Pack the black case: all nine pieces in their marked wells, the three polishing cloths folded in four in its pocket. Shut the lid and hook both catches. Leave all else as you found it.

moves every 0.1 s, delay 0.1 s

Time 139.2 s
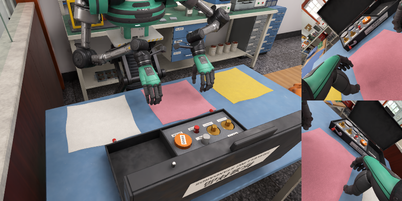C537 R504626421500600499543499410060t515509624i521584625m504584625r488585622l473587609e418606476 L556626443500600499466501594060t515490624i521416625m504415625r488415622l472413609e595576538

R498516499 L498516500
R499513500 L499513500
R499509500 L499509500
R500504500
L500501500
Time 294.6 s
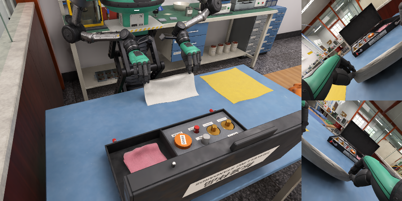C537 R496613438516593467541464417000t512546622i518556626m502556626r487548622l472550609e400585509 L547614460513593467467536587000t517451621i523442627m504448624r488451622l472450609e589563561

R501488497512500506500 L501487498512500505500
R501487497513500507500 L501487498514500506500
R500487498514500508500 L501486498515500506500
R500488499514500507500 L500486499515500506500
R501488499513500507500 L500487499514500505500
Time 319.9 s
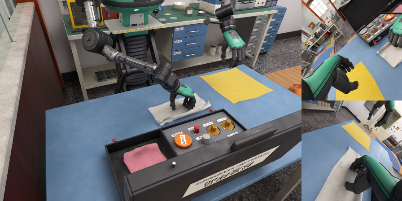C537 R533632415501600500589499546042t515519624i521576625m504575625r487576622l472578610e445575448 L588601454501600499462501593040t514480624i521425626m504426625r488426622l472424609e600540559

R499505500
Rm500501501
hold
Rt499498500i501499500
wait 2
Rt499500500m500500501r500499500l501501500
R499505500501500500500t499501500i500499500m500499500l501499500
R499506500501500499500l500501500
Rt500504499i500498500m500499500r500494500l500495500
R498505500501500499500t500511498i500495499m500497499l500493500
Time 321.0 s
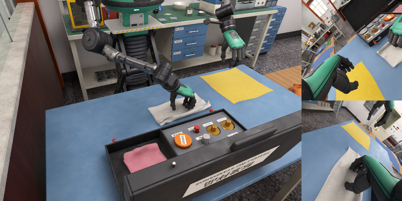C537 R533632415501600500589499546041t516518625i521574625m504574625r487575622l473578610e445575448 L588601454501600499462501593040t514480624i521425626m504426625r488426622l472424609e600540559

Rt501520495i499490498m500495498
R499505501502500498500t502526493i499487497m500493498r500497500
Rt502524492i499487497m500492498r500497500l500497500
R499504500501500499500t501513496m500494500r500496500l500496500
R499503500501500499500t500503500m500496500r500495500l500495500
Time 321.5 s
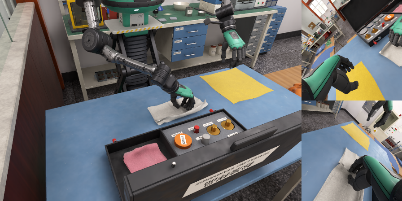C537 R533633415504600502589496546006t517543618i520562623m504567623r487568622l473571610e444575449 L588601454501600499462501593040t514480624i521425626m504426625r488426622l472424609e600540559

R499504500t499497503i500498501m500498501r500495500l500495500
Rt499493504i500500501m500499501r500496500l500496500
R499504500500500500500t499492504i501502502m500500502r500497500l500497500
Rt500493503r500497500l500497500
Rt500493503
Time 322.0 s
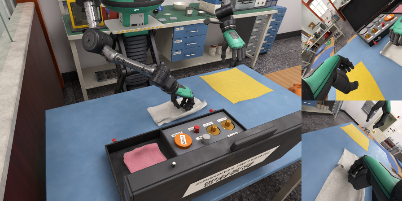C537 R533633415506600503589494546004t516541621i521559623m504562624r487561622l472563610e444576449 L588601454501600499462501593040t514480624i522425626m504426625r488426622l472424609e600540559

Rt499492502r500497500l500497500
Rt499492502i500503501
hold
Rt500493502r500500499l500500499
R498505499t500491503i500504501m500502501r500503500l500503500
Rt499489503i500506501m500504501r500508500l500507500
R498504499t499490503m500503501r500507500
R498503500t499483503i500510501m500508501r500509500l500509500
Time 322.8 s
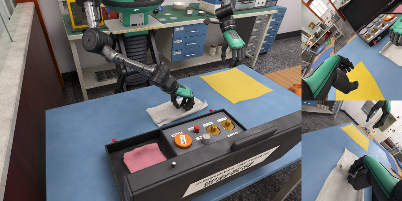C537 R533633415506600503589494546009t516538622i521562624m504563624r487563622l472565609e444575449 L588601454501600499462501593040t514480624i521425626m504426625r488426622l472424609e600540559

R498502500i500507502m500505502r500503500l500503500
R498502499t500478503i500509501m500509501r500506500l500506500
R498502499500500501500i500502500m500502500r500502500l500502500
R498501499t500480501i500503500m500504500r500506500l500506500
R498501499500499501500i500501500m500501500r500503500l500502500
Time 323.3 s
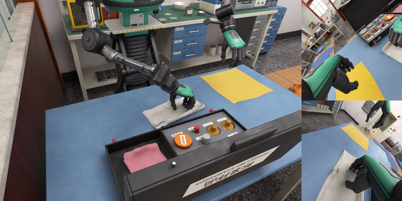C537 R533632415505600502589495546036t515521625i521572625m504572625r487571622l472572609e444575449 L588601454501600499462501593040t514480624i521425626m504426625r488426622l472424609e600540559

R498500498t500486499i500505500m500505500r500506500l500506500
R499499499500499501500t500493500i500503500r500503500
R499498499t500491499i500507500m500507500r500507500l500508500
R499498498499499500500t500501500
R499498498499499500500t500501500i500509500m500509500r500510500l501507500
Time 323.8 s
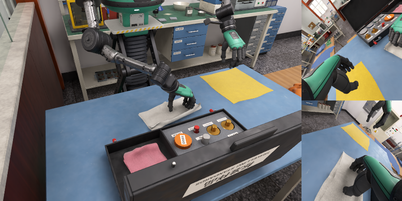C537 R532631414503600502588496547060t515504624i521578626m504578626r487578622l472581610e444575448 L588601454501600499462501593040t514480624i521425626m504426625r488426622l472424609e600540559

R499499498500499501500t500505501i500505500m500505500r500505500l501505500
R499500498500499501500t500499500i500508500m500508500r500508500l501506499
R499501497500499501500t500502500i500502500m500502500r500502500l500504499
Rt500495500i500506500m500506500r500506500l500506498
R499501499500499501500t500498500i500501500m500501500r500501500l500502500
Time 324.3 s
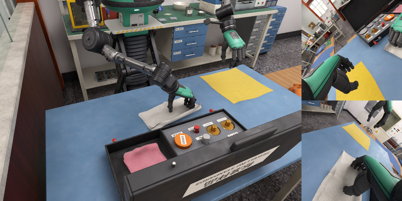C537 R531631413502600502587498549066t515507624i521587626m504587626r487588622l473589609e445574447 L588601454501600499462501593040t514480624i522425626m504426625r488426622l472424609e600540559

R499502499t500494500i500506500m500506500r500506500l500503499
R500503499t500495500i500505500m500505500r500505500l500503499
R500502499499500500500l500504499
R500503500m500504500
R499504500
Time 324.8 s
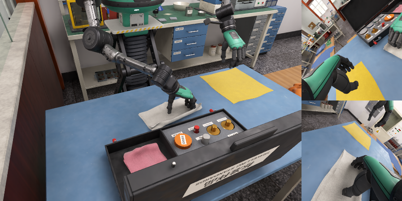C537 R531632412501600501587499550079t515500625i521594626m504593625r487594622l473595607e446573447 L588601454501600499462501593040t514480624i521425626m504426625r488426622l472424609e600540559

hold
R499504500m500504500
hold
Rm500504500
hold
Rt500498499m500504500
Ri500500499
Rm499504500
hold
R499505500m499505501
hold
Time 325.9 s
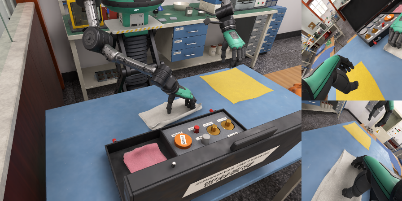C537 R531632412502600500587498550080t515499624i521594625m504594625r487595622l473594607e446573447 L588601454501600499462501593040t514480624i521425626m504426625r488426622l472424609e600540559

Ri500500501
Rt500498501
R500504500
Rm500504501
R499505500
Rt500502500m500501500r500495500l500497501
Rt500507500i500497500m500498500
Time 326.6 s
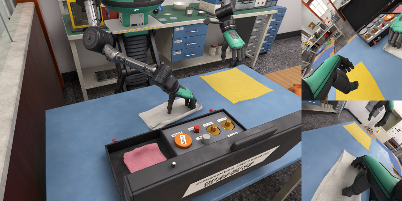C537 R532632412501600500587499550080t515500625i521594626m504594626r487595622l473594607e446573447 L588601454501600499462501593040t514480624i521425626m504426625r488426622l472424609e600540559

Rt500513501i500494501m500497500
R499503500m500496500l499501500
R499500501t500509500i500496500r500498500l499501500
R498497500t500503500i500500499m500499500
R498494499501499500500t500498499m500499500r500498500
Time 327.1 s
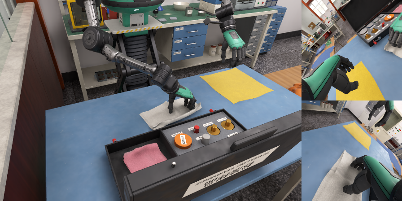C537 R531632412501600500587499550065t515510625i521588626m504591625r487589622l473590609e446573447 L588601454501600499462501593040t514480624i521425626m504426625r488426622l472424609e600540559

R494492495501499499500t500498499i500500499m500497500r500496500l500497500
R490493492501499499500t500490499i500505500m500504500r500507500l500506498
R487497491
R492500494500499500500
hold
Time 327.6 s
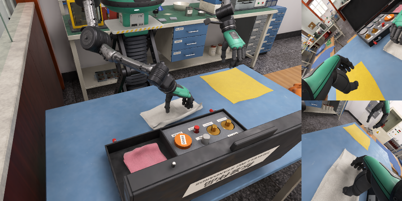C537 R527629409501600502586498551078t515501624i521594626m504594625r487594622l472595607e443573445 L588601454501600499462501593040t514480624i521425626m504426625r488426622l472424609e600540559

hold
hold
R500501500
R499503500
R500504500
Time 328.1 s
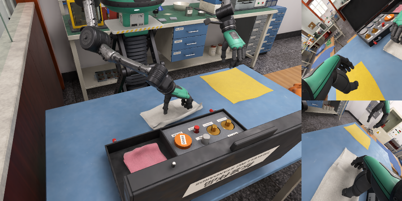C537 R527630409501600501586498551080t515499624i521594626m504595625r487595622l473595607e444572445 L588601454501600499462501593040t514480624i521425626m504426625r488426622l472424609e600540559

R500505500
R500505500
R500504501
R500503501
hold
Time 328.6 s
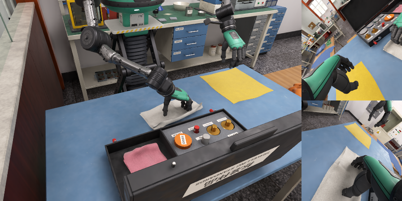C537 R527632409502600501586498551081t515499624i521594626m504595625r487595622l473595607e444573446 L588601454501600499462501593040t514480624i521425626m504426625r488426622l472424609e600540559

hold
Rt500502500i500499500m500498500r500499500l500499500
R500502500t500506501r500494500l500496501
R499503500t500513501i500495500m500496500
R499504500t501524500i500489501m500494500
Rt502533498i500484501m500491500r500498500
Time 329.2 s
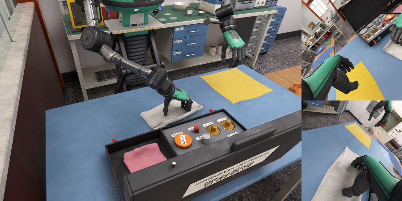C537 R527632409502600501586498551077t515501625i521592626m504593625r487591622l473588609e444573446 L588601454501600499462501593040t514480624i521425626m504426625r488426622l472424609e600540559

R500504500501500499500t502532495i500485499m500490499r500496500l499501500
Ri500487498m500489499r500492500l499496499
Rt500508497i500488497m500487499r500487500l499490499
R498504500t499498501i500492499r500487500l499489500
Rt499493502i500498500m500496500r500492500l500494500
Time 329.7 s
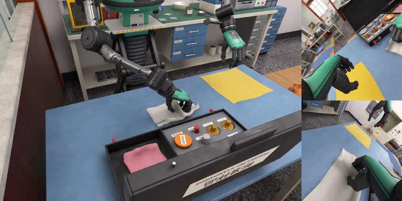C537 R527633409503600502586497551022t516536620i521571624m504576624r487579622l473580609e445573446 L588601454501600499462501593040t514480624i521425626m504426625r488426622l472424609e600540559

Rt499489503i500502501m500500501
Rt499481503i500510501m500507501r500506500l500506500
R498503500500500500500t499487502i500504501m500501501r500501500l500501500
Rt499481502i500509501m500506501r500506500l500505500
Rt500486501i500501500m500500501r500500499l500499499
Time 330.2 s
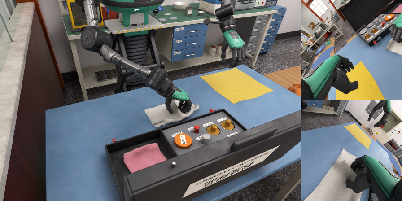C537 R527632409503600502586496551037t515524623i521576625m504577625r487577622l472579610e444573446 L588601454501600499462501593040t514480624i521425626m504426625r488426622l472424609e600540559

Rt500484501i500502500m500502500r500502500l500502499
R498505499501500500500t500489501i500498500m500498500r500499500l500499500
hold
Rt501501501m500499500r500496500l500496500
Rt501510500i500497500m500499500r500495500l500495500
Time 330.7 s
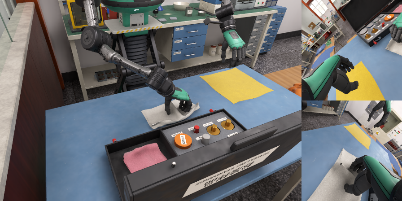C537 R528632409503600502586497551050t515512624i521577625m504577625r487578622l472580609e445573446 L588601454501600499462501593040t514480624i522425626m504426625r488426622l472424609e600540559

Rt500501500i500499500m501500500r500500499l500501500
Rt500502500i500499500m500499500r500500499l500501500
Rt500501500i500501500m500501500r500503500l500503500
Rt500502500i500499500m500498500r500500501l500499500
R498505500t500503500i500498500m500499500r500497500l500496500
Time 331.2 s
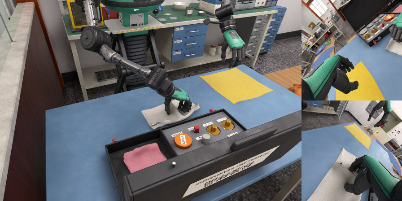C537 R527632409503600502586497551046t515515624i521576625m504577625r487576621l472579609e444573446 L588601454501600499462501593040t514480624i522425626m504426625r488426622l472424609e600540559

R497504500t501511499i500494499m500497499r500494500l500494500
R497504499t502522496i500489498m500494498r500494500l500495500
Rt503532491i500484496m500491497r500496500l500496500
R498503500t503528491i500485496m500491498r500496500l500496500
R498502500t501515496i500490498m500492500r500494500l501494500
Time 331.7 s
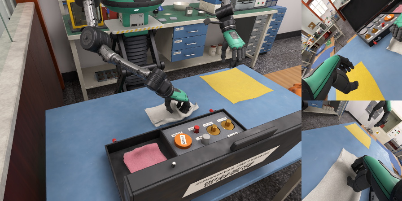C537 R526633409503600502586496551010t517540619i521562623m504568623r487570622l472572609e444573446 L588601454501600499462501593040t514480624i522425626m504426625r488426622l472424609e600540559

R498501499t500503501r500493500l501494500
R498502499t499498502i500496500r500493500l500494500
R497504499t499497502i500496500m500497501r500494500l500494500
R497504499t499495503i500498501m500498501l500495500
R497504498t499495502m500499501r500497500
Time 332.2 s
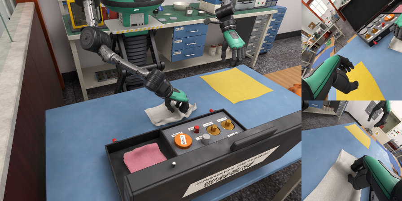C537 R526633408504600502586495551004t516542620i521558623m504561624r487560622l472563609e444573446 L588601454501600499462501593040t514480624i521425626m504426625r488426622l472424609e600540559

R496505498m500499501r500497500l500497500
Rt500498501i500499501r500497500l500497500
R496505499t500499501i500499500
R496505499t500506499i499496499m500497500
R496505498t501510497i499493498m500496499r500498500l500499500
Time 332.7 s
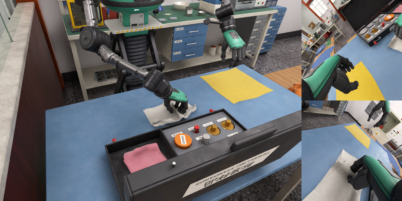C537 R525633408504600502586495551005t516539622i521557624m504560624r487556622l472558609e443573446 L588601454501600499462501593040t514480624i521425626m504426625r488426622l472424609e600540559

R496504498t502515494i499490497m500494499l500499500
R496504498t502517493i500489496m500494498r500498500l500498500
R496505499t503521490i500486494m500493497r500498500
R496505499t503523489i499485494m500493497l500498500
R496504499t503524488i499484494r500498500
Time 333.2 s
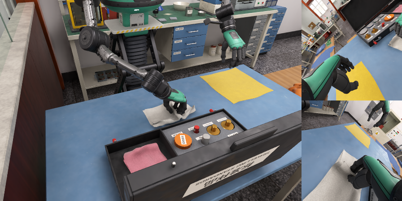C537 R524633407504600503586495551001t516541622i521557624m504557624r487554622l472556609e443573445 L588601454501600499462501593040t514480624i521425626m504426625r488426622l472424609e600540559

R496504499m501492497
R497505498t503525488i499483493l500499500
R497505499i498483493m501492497r500498499l500498500
Ri499482493m500491497
hold
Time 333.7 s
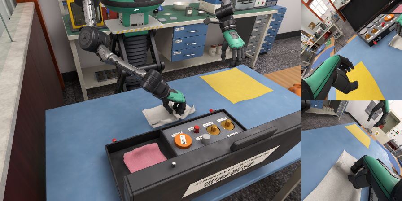C537 R523632407504600503586495551000t515541622i519557625m504556624r487552622l472554609e442573445 L588601454501600499462501593040t514480624i521425626m504426625r488426622l472424609e600540559

Rt504526487r501498500
Rt502527487i496482493m501491496l500499500
R498505501t502528486
Rm501490496l500499500
Ri497481492r500498500l500499500
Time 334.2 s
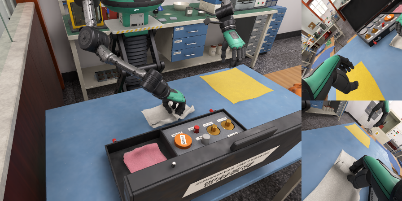C537 R523632407504600503586495551000t517540623i522555626m504555625r488551622l472552609e442573445 L588601454501600499462501593040t514480624i521425626m504426625r488426622l472424609e600540559

R499505499t503529486
R499504499
R499502500l500499500
R499498500t503530485m500490495
R498493501i498480491
R499486501r500499500
R499481501
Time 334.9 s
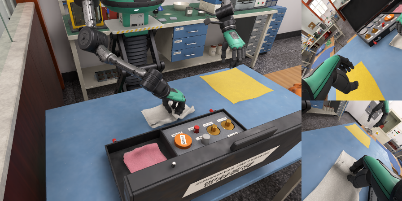C537 R523631407503600503586496551000t516541623i521556626m503554625r488549622l472551609e441573445 L588601454501600499462501593040t514480624i522425626m504426625r488426622l472424609e600540559

R499479500
R499479500
R499479500
R499479500
R498479500
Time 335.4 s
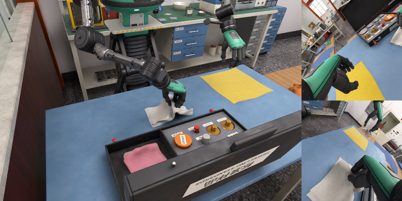C537 R522620407503600502586496551000t515541623i516557626m503553624r488549622l472551609e438572444 L588601454501600499462501593040t514480624i521425626m504426625r488426622l472424609e600540559

R498479499
R498480498500501500500
R498480498500503500500
R498479498500505500500
R497479497500506500500
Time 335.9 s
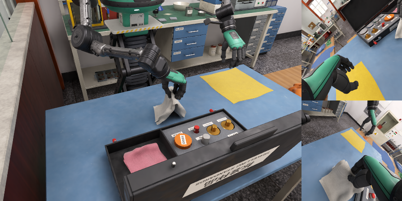C537 R521610407503600502587496550000t515541623i516557626m503553624r488549622l472551609e436571442 L588601454501600499462501593040t514480624i521425626m504426625r488426622l472424609e600540559

R497480496500506500500
R497480496500506500500
R497480496500506499500
R497481495500506499500
R497484496500505500500
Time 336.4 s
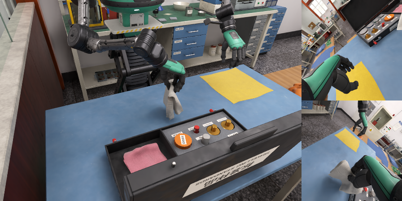C537 R520600405504600502591496540000t515541623i516557626m503553624r488549622l472551609e433570441 L588601454501600499462501593040t514480624i521425626m504426625r488426622l472424609e600540559

R497486496500504500500
R497490497
R498493498
hold
hold
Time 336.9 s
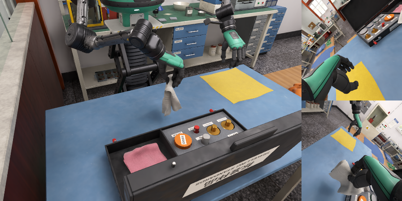C537 R519593403504600501594495535000t515541623i516557626m503553624r488549622l472551609e432568440 L588601454501600499462501593040t514480624i521425626m504426625r488426622l472424609e600540559

hold
hold
R500500500500501500500
hold
hold
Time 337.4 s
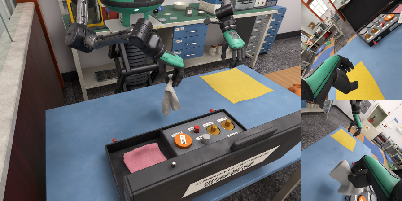C537 R519593403504600501594495534000t515541623i516557626m503553624r488549622l472551609e432568440 L588601454501600499462501593040t514480624i521425626m504426625r488426622l472424609e600540559

hold
hold
hold
hold
hold
